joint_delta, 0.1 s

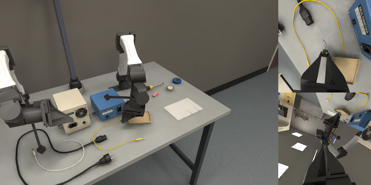R joints 11 23 93 12 10 -73, 498 -55 192, -5 99 -11, -82 -10 -57, 7. L joints 8 24 92 57 79 69, 434 174 61, 10 -21 -97, -86 48 -19, 16. Camera 1094 -17 680, -77 32 -56, 39 92 0

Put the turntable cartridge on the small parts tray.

L503478517507577521497
